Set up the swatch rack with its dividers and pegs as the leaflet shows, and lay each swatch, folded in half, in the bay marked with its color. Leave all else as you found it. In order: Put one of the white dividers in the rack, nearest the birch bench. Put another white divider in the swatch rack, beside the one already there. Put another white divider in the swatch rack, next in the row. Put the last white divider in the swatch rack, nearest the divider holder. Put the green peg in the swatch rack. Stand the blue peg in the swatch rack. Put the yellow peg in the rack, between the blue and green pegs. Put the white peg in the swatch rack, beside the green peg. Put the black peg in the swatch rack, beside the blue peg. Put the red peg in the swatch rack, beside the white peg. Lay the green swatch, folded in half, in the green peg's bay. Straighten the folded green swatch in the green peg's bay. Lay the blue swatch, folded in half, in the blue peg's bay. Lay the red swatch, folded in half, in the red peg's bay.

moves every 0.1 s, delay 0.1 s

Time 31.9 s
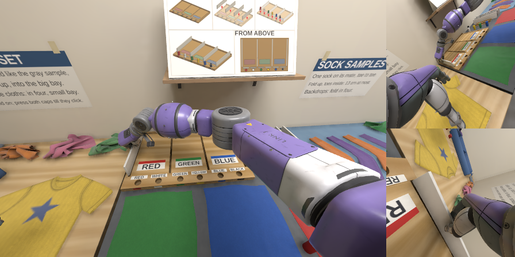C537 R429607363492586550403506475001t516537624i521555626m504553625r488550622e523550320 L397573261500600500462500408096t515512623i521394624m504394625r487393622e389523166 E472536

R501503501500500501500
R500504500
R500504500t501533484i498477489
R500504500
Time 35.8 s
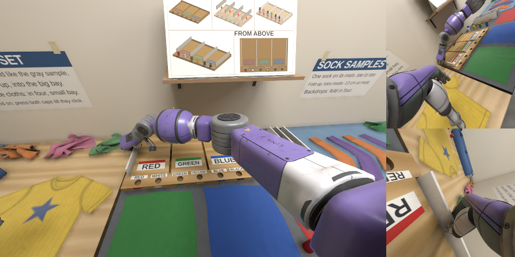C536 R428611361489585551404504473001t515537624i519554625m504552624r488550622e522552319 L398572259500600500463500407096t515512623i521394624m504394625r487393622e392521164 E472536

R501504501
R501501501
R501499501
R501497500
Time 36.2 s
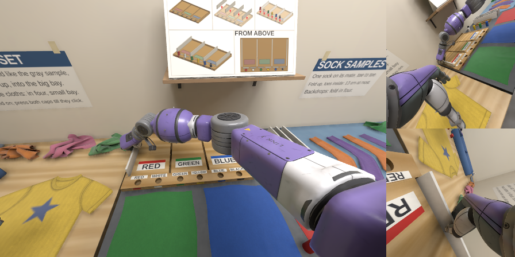C537 R429612363490586550404504474001t515537624i519554625m504552624r488550622e522553319 L397573261500600500462500408096t515512623i521394624m504394625r487393622e389523167 E472536

R500496500
hold
hold
hold
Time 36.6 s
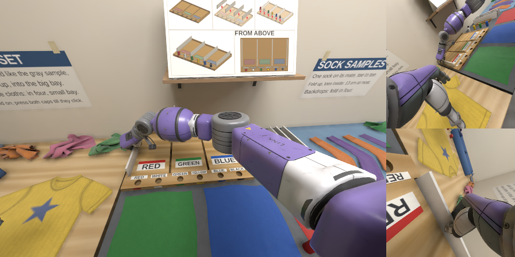C537 R429611363491586550404504474001t516537624i519554625m504552624r488550622e523553319 L397573261500600500462500408096t515512623i521394624m504394625r487393622e389523166 E472536

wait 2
R500501500
R500502500
R500503500
R500503500
R500503500
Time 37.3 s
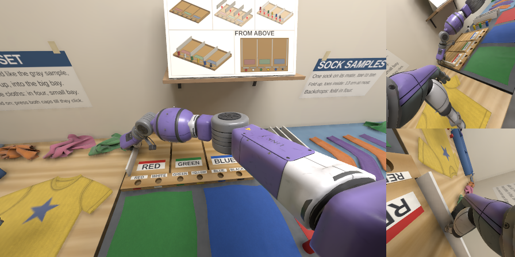C537 R429612363491586550404504474001t516537624i519554625m504552624r488550622e523553319 L397573261500600500462500408096t515512623i521394624m504394625r487393622e389523166 E472536

hold
R501501500t503534483i500479490
hold
hold
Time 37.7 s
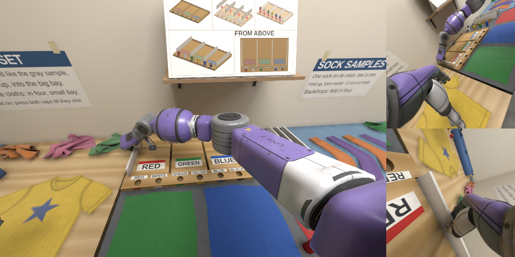C537 R429612363490586550404504474001t516537624i521554626m504552624r488550622e523554319 L397573261500600500462500408096t515512623i521394624m504394625r487393622e389523166 E472536

Rt500518493i499489496m500496498r500498499
Rt499500500i499500500m499500500r500501500
Rt499499500i499501500m500501500
Rt500499500i499501500m500502500r500502500
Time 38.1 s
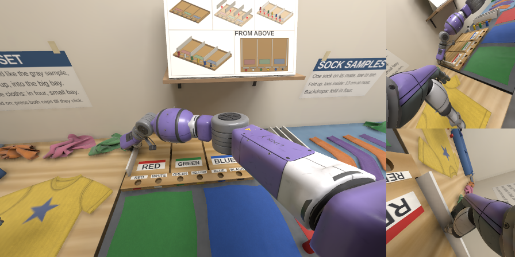C537 R429612363490586550404504474004t516535625i521555626m504553625r488550622e523553319 L397573261500600500462500408096t515512623i521394624m504394625r487393622e389523166 E472536

Rt500499500i499502500m500502500r500502500
Rt500498500i499502500m500503500r500503500
Rt500492499i500509499m500509500r500511500
Rt500494500m500509501r500510500
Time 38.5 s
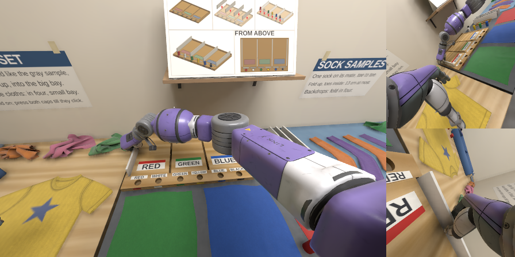C537 R429612363491586550404505474009t515533625i520558626m504556625r488553622e523554319 L397573261500600500462500408096t515512623i521394624m504394625r487393622e389523166 E472536

Rm500507501r500509500
Ri501502500r500506500
Rt500501500
Rm500501500r500502500
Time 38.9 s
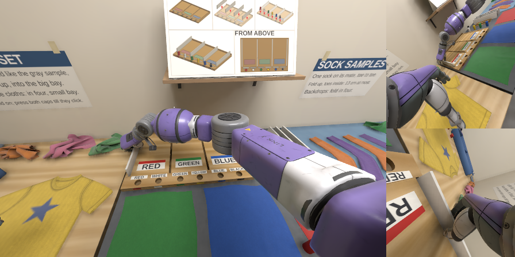C537 R429612363491586550404505474022t515527625i520566625m504564626r488565621e523554319 L397573261500600500462500408096t515512623i521394624m504394625r487393622e389523166 E472536

hold
hold
R500491500e500490503
R500480500e503485504
R504468500
